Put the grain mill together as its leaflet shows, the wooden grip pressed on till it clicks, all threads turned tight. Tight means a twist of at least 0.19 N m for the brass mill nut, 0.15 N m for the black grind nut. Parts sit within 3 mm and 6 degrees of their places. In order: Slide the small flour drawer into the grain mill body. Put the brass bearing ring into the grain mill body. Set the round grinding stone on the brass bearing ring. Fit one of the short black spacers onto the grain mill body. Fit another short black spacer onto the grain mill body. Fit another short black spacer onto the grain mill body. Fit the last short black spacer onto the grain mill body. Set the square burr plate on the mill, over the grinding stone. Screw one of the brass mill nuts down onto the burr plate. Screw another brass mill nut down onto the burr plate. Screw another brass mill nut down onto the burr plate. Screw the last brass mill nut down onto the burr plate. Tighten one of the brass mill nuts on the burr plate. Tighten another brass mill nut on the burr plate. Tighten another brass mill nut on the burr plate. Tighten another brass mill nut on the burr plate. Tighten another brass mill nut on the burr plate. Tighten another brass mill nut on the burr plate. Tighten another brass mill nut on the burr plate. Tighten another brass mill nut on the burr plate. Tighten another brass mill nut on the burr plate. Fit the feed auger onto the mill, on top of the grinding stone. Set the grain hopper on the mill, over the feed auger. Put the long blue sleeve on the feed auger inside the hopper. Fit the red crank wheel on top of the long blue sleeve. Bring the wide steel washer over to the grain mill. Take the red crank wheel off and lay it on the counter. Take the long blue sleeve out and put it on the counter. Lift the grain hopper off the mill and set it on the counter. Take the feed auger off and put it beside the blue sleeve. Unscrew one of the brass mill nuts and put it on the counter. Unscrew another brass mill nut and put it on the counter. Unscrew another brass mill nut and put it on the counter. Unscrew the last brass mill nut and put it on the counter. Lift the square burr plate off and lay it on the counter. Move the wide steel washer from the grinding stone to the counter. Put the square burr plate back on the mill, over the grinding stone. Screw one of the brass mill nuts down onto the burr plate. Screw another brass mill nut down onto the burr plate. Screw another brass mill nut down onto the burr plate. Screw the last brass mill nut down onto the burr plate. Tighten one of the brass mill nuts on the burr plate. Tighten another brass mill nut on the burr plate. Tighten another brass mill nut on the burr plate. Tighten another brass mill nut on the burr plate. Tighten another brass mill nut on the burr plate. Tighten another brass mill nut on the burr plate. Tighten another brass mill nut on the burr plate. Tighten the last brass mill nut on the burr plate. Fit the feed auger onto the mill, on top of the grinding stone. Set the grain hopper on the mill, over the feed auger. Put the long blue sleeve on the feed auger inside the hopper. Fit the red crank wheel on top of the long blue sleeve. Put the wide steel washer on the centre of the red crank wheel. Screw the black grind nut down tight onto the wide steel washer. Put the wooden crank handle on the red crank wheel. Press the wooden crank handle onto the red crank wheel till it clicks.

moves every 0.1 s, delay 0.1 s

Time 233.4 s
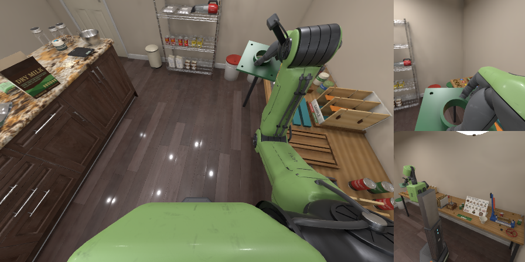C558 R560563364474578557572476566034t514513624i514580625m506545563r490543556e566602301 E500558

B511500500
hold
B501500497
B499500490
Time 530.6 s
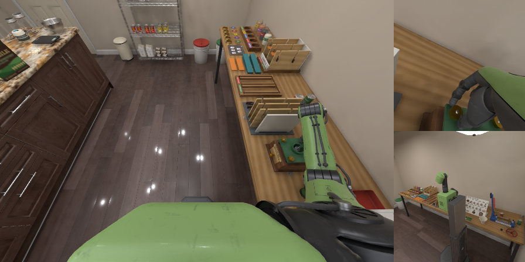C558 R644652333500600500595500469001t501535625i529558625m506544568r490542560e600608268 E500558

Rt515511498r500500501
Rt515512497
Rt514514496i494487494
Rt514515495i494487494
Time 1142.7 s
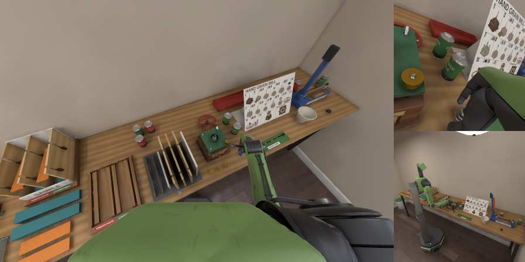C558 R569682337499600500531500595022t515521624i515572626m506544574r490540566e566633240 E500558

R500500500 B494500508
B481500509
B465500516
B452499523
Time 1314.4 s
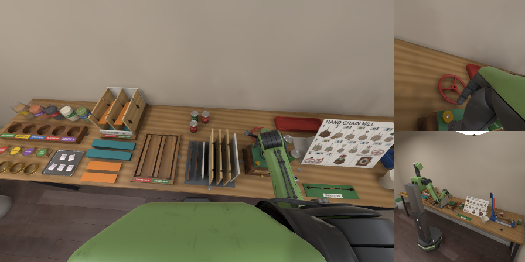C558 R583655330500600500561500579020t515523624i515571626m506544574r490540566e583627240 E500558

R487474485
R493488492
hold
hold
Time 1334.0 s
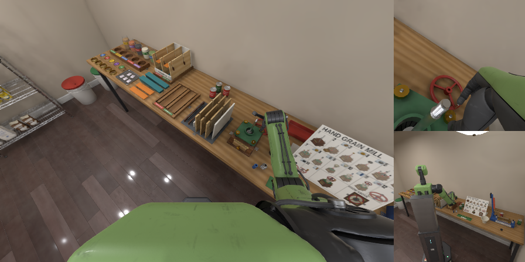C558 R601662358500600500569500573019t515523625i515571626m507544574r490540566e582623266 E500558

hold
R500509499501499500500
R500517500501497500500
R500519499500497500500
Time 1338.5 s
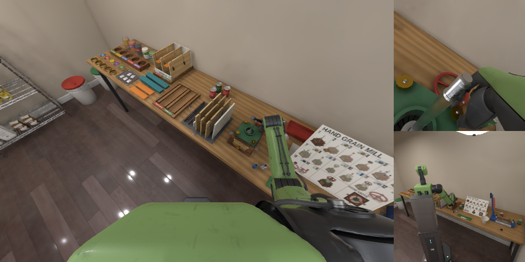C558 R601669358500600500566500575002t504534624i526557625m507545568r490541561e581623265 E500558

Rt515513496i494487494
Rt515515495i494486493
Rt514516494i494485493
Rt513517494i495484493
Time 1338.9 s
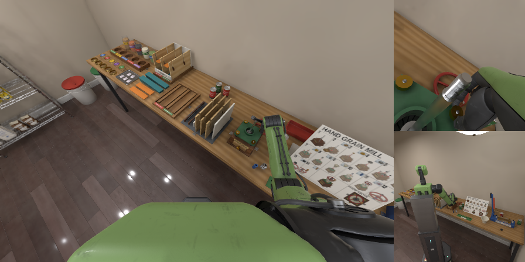C558 R601669358500600500566500575006t508531625i523560625m507545569r490541562e580623265 E500558

Rt513519493
hold
Rt505499500i498502500
Rt504496500i498505500
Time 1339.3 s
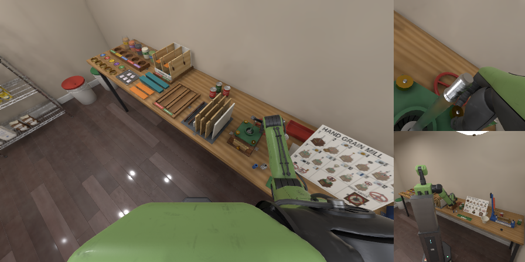C558 R601669358500600500566500575009t513530624i516562625m507545569r490541562e580623265 E500558

Rt503496500i499505500
Rt497497500i504503500
Rt490501500i510499500
Rt486505500i514495500
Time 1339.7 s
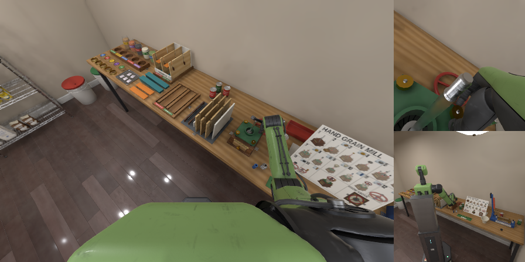C558 R601669358500600500566500575016t514525624i517567625m507545569r490541562e581623265 E500558

Rt487508500i512493500
Rt495509499i504491499
Rt506513499i496487497
Rt513516497i492483494
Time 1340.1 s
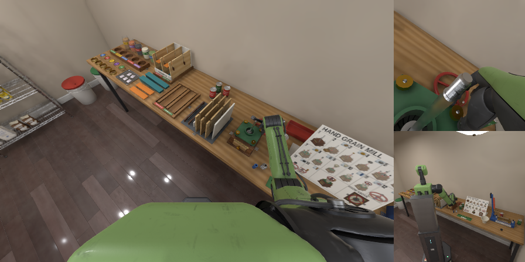C558 R601669358500600500566500575001t502535624i529557625m507545569r490541562e581623265 E500558

Rt515511499i493487496
Rt515510498i493488495
hold
Rt515512497
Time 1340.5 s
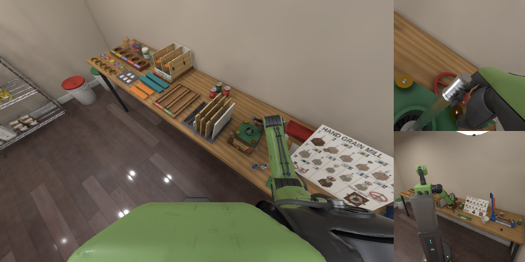C558 R601669358500600500566500575001t503535624i527557626m507545569r490541562e581623265 E500558

Rt515513496i494487493
Rt516514495i494487493
Ri494486493
Rt516515495i495485494
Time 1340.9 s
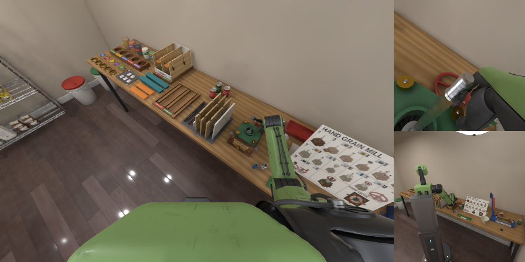C558 R601669358500600500566500575004t504533623i523559625m507545569r490541562e580623265 E500558

hold
Rt510498501i497503500
Rt509496501i498505500
Rt508495501i499506500
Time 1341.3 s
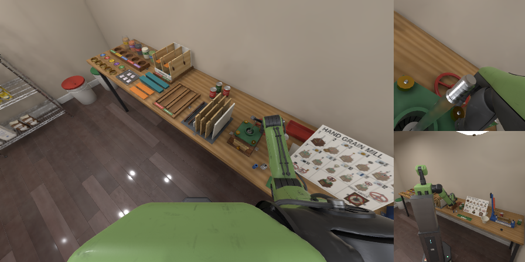C558 R601669358500600500566500575010t507529624i518563625m507545569r490541562e580623265 E500558

Rt501497500i502502500
Rt494500500i507500500
Rt489504500i511496500
Rt489507500i511494500
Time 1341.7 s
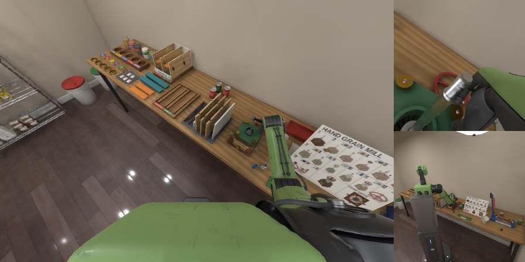C558 R601669358500600500566500575014t509526624i522566625m507545569r490541562e581623265 E500558

Rt494508500i506493500
Rt503511499i498489498
Rt511515498i493485495
Rt513516497i491483494
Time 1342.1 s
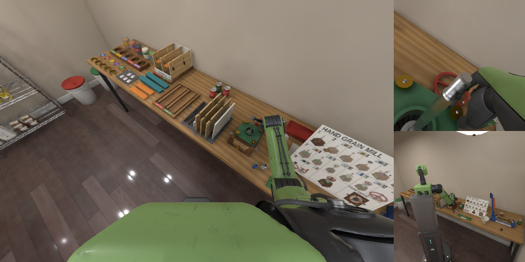C558 R601669358500600500566500575001t502535624i529557625m507545569r490541562e581623265 E500558

Rt515510498i493487495
hold
Rt514511498i494487495
Rt514512497i494487494
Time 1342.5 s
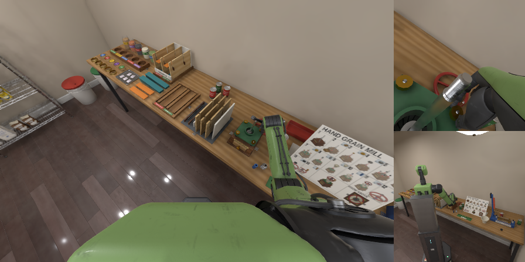C558 R601669358500600500566500575003t505533625i526558626m507545569r490541562e581623265 E500558

Rt514513497
Rt514514496i495487494
hold
Rt514515496i495486494
Rt514515496i496486494
Rt503497500i500503500
Rt501495500i502505500
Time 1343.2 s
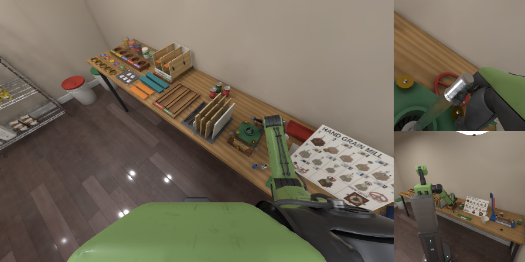C558 R601669358500600500566500575005t505532624i522560626m507545569r490541562e580623265 E500558

Ri503505500
Rt498499500i504501500
Rt495502500i505498500
Rt494504500i506496500
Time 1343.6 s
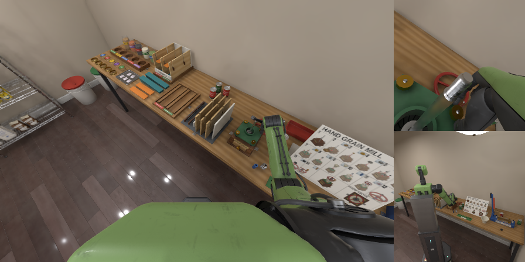C558 R601669358500600500566500575012t506528624i525564626m507545569r490541562e581623265 E500558

Rt496505500i504495499
Rt501508500i499493499
Rt509513499i494487497
Rt513516497i491484494
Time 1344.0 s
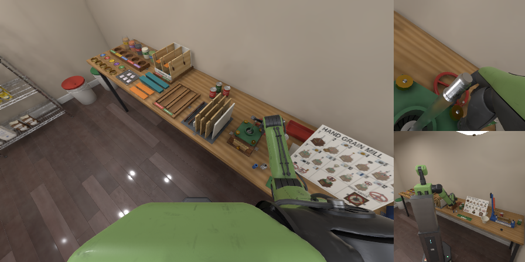C558 R601669358500600500566500575003t500533624i531558625m507545569r490541562e581623265 E500558

Rt515510498i492487495
hold
Ri495488495
Rt513512498
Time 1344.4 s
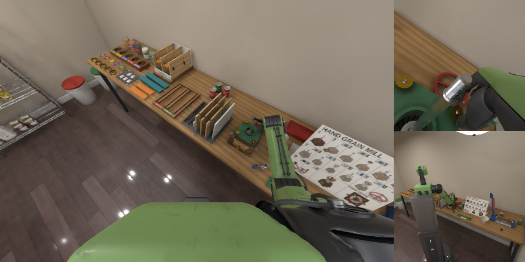C558 R601669358500600500566500575003t504533624i526557625m507545569r490541562e581623265 E500558

Ri496488495
Rt513513498
Ri495487495
Rt513513497
hold
Rt510516496i496485494
Rt504508498i498493496
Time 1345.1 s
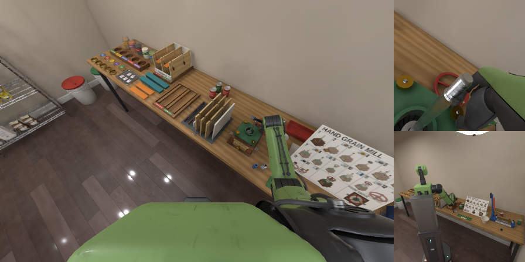C558 R601669358500600500566500575003t505533624i525558626m507545569r490541562e580623265 E500558

Rt498499500i502502499
Rt497497500i503504500
Rt501495500i501505500
Rt506494500i495506500
Rt510494500i490505500
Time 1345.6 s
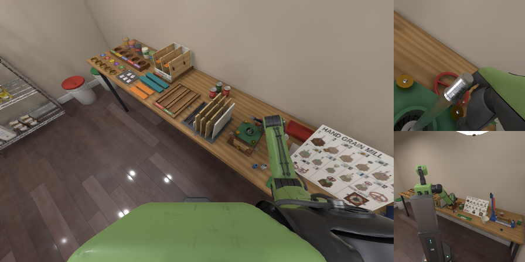C558 R601669358500600500566500575007t502531624i528562625m507545569r490541562e581623265 E500558

Rt511496500i490504500
Rt499501500i502499500m500500501r500500501
Rt501501500i500501500m500499504r500499503
Rt503500500i497501500m499499504r500499504
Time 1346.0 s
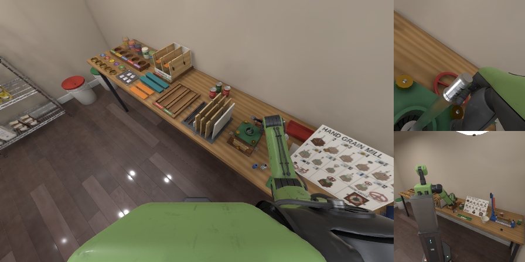C558 R601669358500600500566500575015t512526624i519567625m507545569r490541562e581623265 E500558

Rt505505500i494502500m499499504
Ri496499500
Ri499497500
Rt500499500
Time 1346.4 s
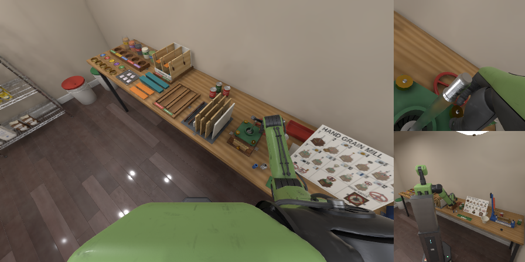C558 R601669358500600500566500575012t515528625i516568625m506544574r490540566e581623265 E500558

Ri500496500
Ri500496500
Ri500496500
Rt501504499i500498499
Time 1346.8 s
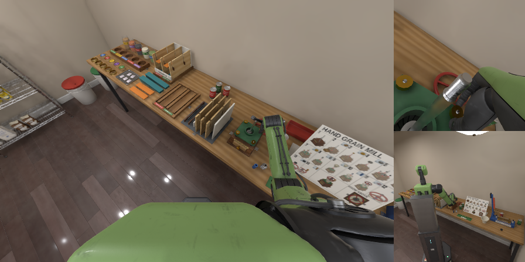C558 R601669358500600500566500575012t514527625i516564625m506543574r490540566e581623265 E500558

Rt502511497i501492497m500500498r500500498
Rt502517495i502486495m500500497r500500497
Rt501518495i502484495
Rt501517495i502485495m500500497r500500497
Rm500500497r500500497
Rm500500497
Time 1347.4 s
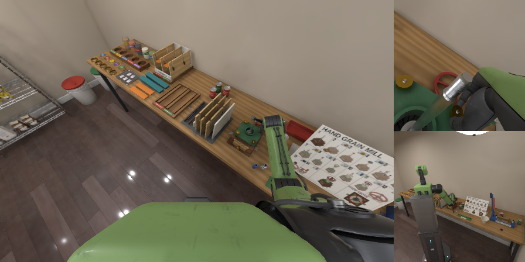C558 R601669358500600500566500575008t515530624i515562625m506544571r490540563e581623265 E500558

Rm500500497r500500497
hold
Rm500500497r500501497
hold
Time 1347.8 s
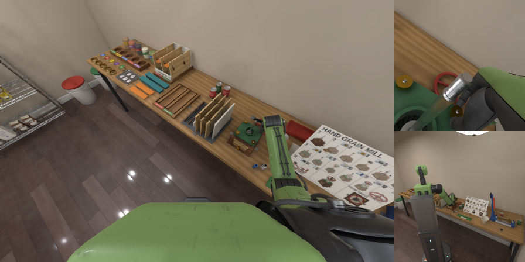C558 R601669358500600500566500575009t515530624i515562625m506544567r490540559e581623265 E500558

Rm500500497r500501498
hold
Rm500501498r500501499
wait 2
Rt501511497i502490497m500499501r500499501
Rt500497500i500503500m500499503r500499502
Rt499495500i501505500r500499503
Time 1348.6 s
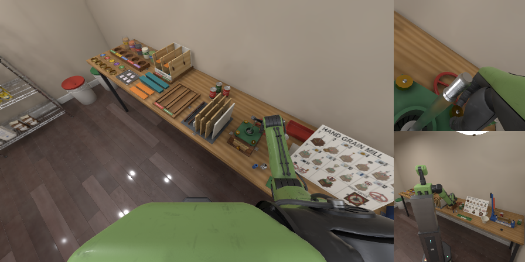C558 R601669358500600500566500575009t515529624i515563625m506545564r490542557e581623265 E500558

Rt494497500i506503500m500500503
Rt489501500i511499500m500500502r500500502
Rt486506500i513494500m500500502r500500502
Rt490508500i509493500m500500502
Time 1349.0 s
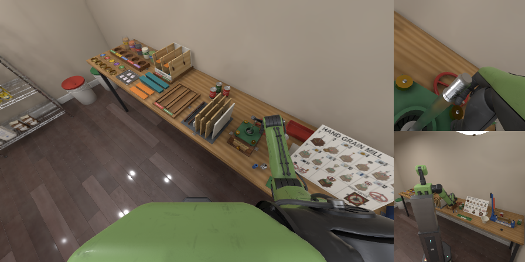C558 R601669358500600500566500575014t509526624i522566625m506544567r490541560e581623265 E500558

Rt499510500i502491499
Rt508514498i494486496r500500501
Rt513516497i491483494m500500501
Rt515511498i493487495r500500501
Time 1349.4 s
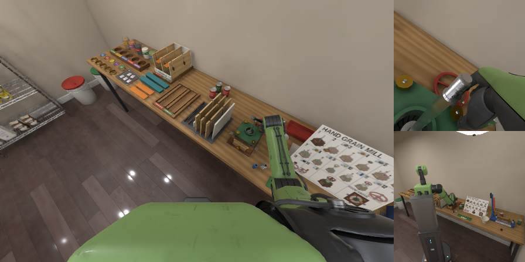C558 R601669358500600500566500575000t502535624i529557624m506544569r490541561e581623265 E500558

Ri494488495
Rt515511497m500500501
Rt514513496i494487494
Rt515514495r500500501
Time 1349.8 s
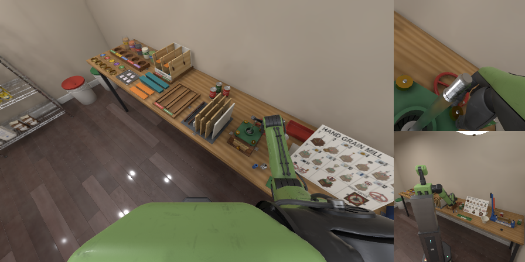C558 R601669358500600500566500575002t504533624i526558625m506544570r490541562e581623265 E500558

Rt515515495i495486493
Ri495485493
Rt515517494
hold
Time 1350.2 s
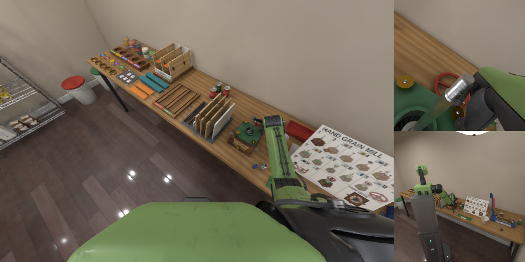C558 R601669358500600500566500575005t505532623i519561625m506544571r490541563e580623265 E500558

Rt510498501i497502500
Rt510495501i498505500
Rt509495501i499506500
Rt500498500i503502500
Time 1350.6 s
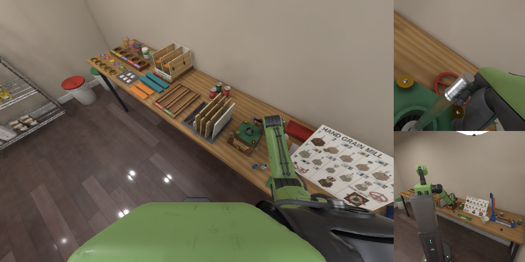C558 R601669358500600500566500575012t513527624i516565625m506544571r490541563e580623265 E500558

Rt491501500i508499500
R500500500t486505500i512495500
Rt488507500i512493500
Rt495509499i505492499
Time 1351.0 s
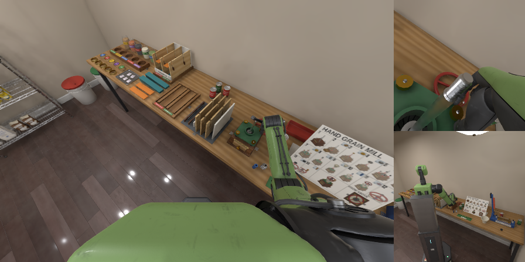C558 R601669358500600500566500575010t503528625i526564625m506544571r490541563e581623265 E500558

Rt506512499i497488497
Rt513516498i492484495
Rt516511499
Ri493487495
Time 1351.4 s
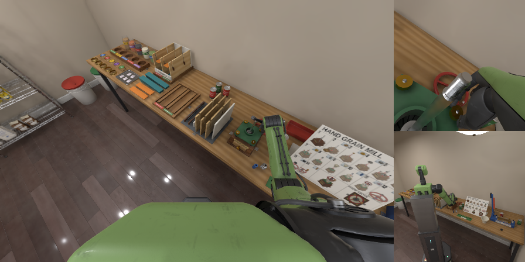C558 R601669358500600500566500575000t503535624i528557625m506544571r490541563e581623265 E500558

Rt514511497
Rt513512496i493487493
Rt514514495
Rt514515495i495486493
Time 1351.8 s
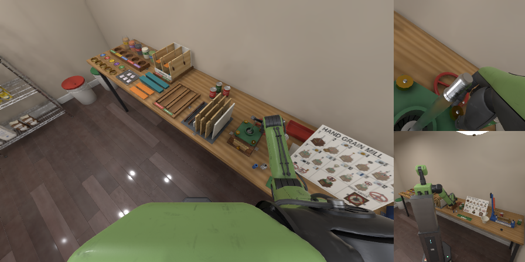C558 R601669358500600500566500575004t505533624i524559625m506544571r490541563e581623265 E500558

Rt515516495i496485494
Rt515517494i496485494
hold
Rt510517494
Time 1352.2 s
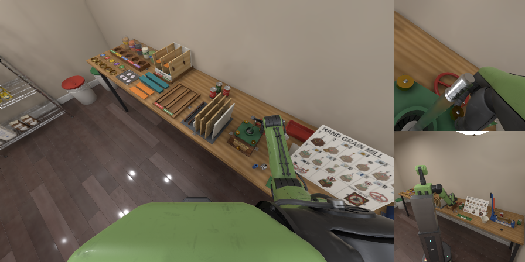C558 R601669358500600500566500575006t506531624i519561625m506544571r490541563e580623265 E500558

Rt510511497i499490496
Rt510500500i498501499
Rt510494501i498506500
hold
Rt503497500
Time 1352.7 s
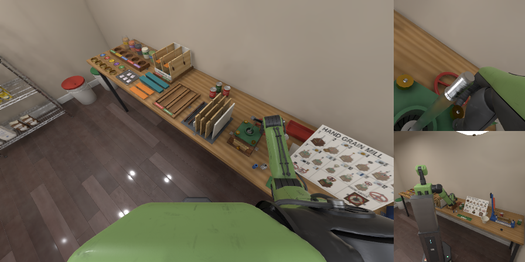C558 R601670358500600500566500575011t512528624i516565625m506544571r490541563e580623265 E500558

hold
hold
hold
Rm500500502r500500502
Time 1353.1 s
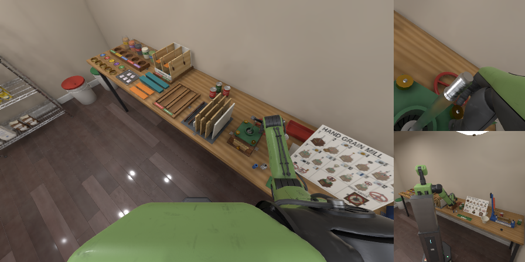C558 R601669358500600500566500575015t515525624i516567625m506544571r490541563e581623265 E500558

Ri499501500r500499503
Rm500500503
Rt500504500i499497500
hold
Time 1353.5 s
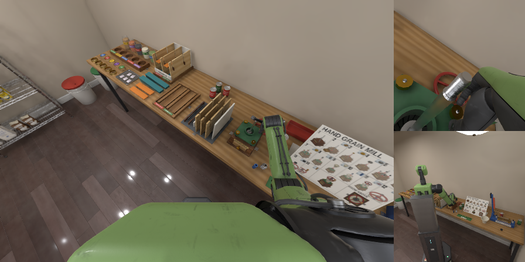C558 R601669358500600500566500575016t515525624i515568625m506544573r490540566e581623265 E500558

hold
Rt500500501i500496500
Rt500498500
Rt500499500i500501500
Rt501507498i501494498m500500499r500500499
